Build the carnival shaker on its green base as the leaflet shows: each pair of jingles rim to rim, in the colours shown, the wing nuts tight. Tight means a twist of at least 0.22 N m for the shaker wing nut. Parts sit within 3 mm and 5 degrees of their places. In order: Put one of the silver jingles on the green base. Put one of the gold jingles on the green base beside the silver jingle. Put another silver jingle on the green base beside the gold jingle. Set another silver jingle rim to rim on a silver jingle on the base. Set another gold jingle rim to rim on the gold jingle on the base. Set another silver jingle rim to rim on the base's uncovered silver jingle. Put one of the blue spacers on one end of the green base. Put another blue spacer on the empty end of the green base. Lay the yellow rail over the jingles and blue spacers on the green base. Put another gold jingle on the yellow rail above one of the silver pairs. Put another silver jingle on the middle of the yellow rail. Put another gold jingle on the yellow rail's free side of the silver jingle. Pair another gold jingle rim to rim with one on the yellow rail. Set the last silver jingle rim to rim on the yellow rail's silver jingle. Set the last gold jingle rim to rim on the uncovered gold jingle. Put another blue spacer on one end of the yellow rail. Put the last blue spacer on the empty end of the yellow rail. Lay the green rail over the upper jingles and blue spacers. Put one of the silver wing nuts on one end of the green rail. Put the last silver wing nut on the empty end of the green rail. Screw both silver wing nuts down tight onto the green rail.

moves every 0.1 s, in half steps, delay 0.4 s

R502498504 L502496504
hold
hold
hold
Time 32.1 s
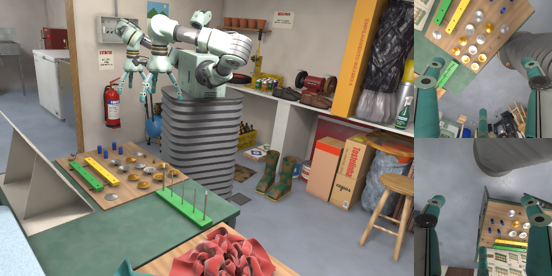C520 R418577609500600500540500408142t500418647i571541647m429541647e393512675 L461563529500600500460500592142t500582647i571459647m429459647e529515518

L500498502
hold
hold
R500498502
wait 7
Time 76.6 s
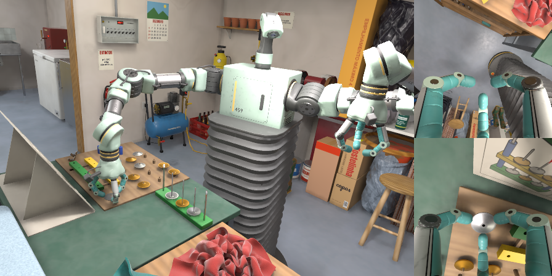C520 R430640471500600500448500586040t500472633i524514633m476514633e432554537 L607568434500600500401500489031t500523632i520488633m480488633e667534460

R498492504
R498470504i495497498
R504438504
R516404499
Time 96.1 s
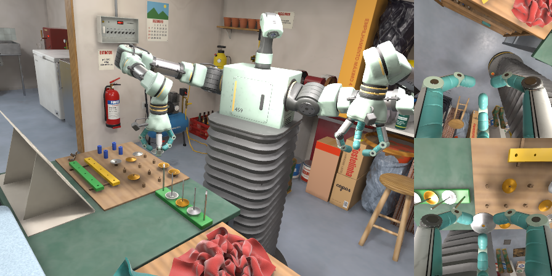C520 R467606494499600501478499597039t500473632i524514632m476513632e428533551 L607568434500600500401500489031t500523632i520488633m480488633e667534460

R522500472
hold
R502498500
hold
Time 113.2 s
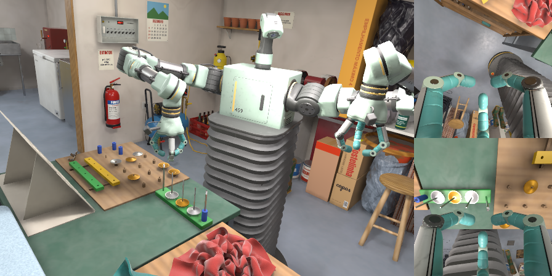C520 R475605486500600499477501597031t500476633i521512632m480512633e433534538 L607568434500600500401500489031t500523632i520488633m480488633e667534460

R414528607
R414532607
R416536605
R415536603
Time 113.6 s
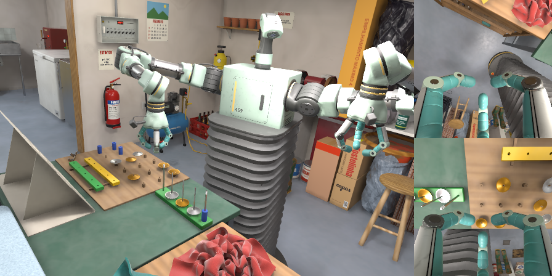C520 R460607503500600499477501597031t500476633i521512632m480512633e425536560 L607568434500600500401500489031t500523632i520488633m480488633e667534460

R416536605
R416534605
R416534605
R415534603
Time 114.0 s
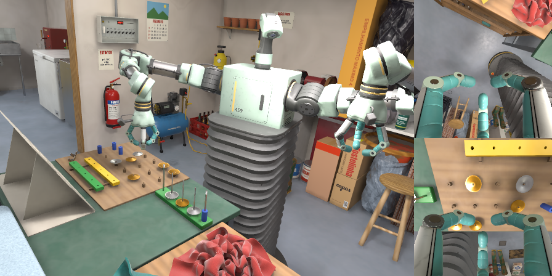C520 R446613521500600499477501597031t500476633i521512632m480512633e422541584 L607568434500600500401500489031t500523632i520488633m480488633e667534460

R417536602
R419534598
R430530585
R447522566
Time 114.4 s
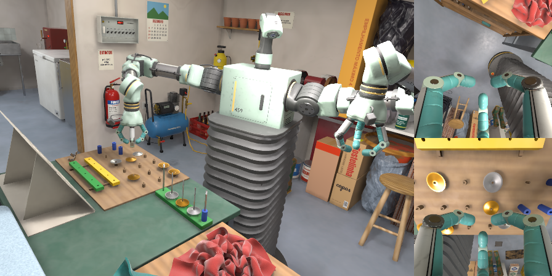C520 R431619538500600499477501597031t500476633i521512632m480512633e424547605 L607568434500600500401500489031t500523632i520488633m480488633e667534460

R465512545
R484504523
hold
hold
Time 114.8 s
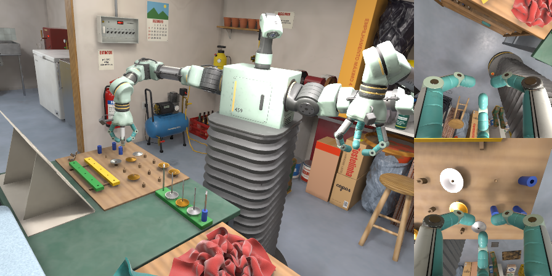C520 R419624552500600499477501597031t500476633i521512632m480512633e430554621 L607568434500600500401500489031t500523632i520488633m480488633e667534460

hold
hold
hold
R504498500
hold
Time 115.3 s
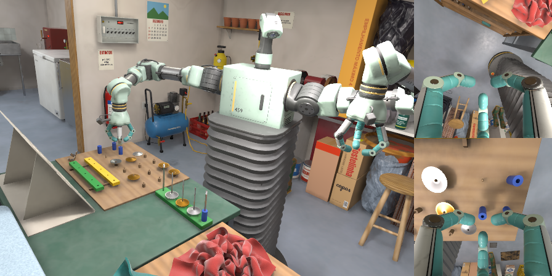C520 R415626558500600500477500597031t500476633i521512632m480512633e432555626 L607568434500600500401500489031t500523632i520488633m480488633e667534460

hold
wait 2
R500510500
R500524500
R500532500
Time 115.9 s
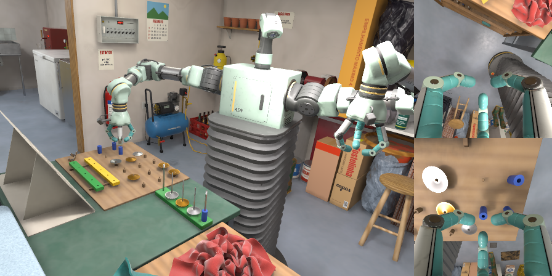C520 R415626558500600500477500597031t500476633i521512632m480512633e432555625 L607568434500600500401500489031t500523632i520488633m480488633e667534460

R500534500
R500530502
R500526502500500500500t500505500i496498500m504498500
R502518502
R502510502t500505500i496498500m505497500
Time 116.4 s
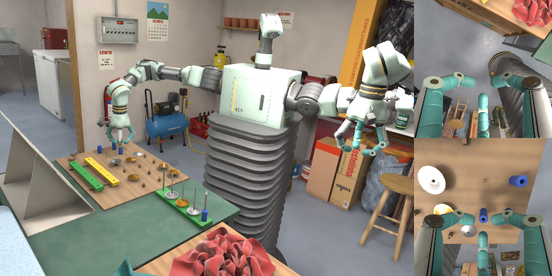C520 R415629557500600500477500597031t500476633i521512632m480512633e432555624 L607568434500600500401500489031t500523632i520488633m480488633e667534460

Rt500504500i496497500m505497500
Rt500503500i496497500
Rt500499500i499500500m501499500
Rt500502499i497498498m504498498
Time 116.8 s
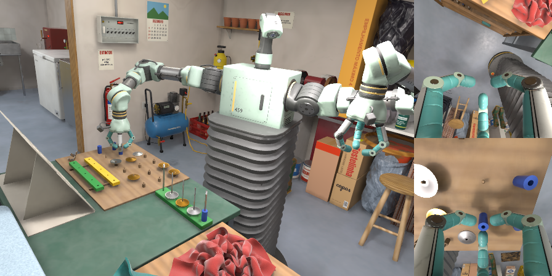C520 R415634557500600500477500597025t500480633i518511633m482510633e431555623 L607568434500600500401500489031t500523632i520488633m480488633e667534460

Rt500504498i494497497m506497496
Rt500504498i495497497
R500486502t500503498i495497497m505497497
R500468502
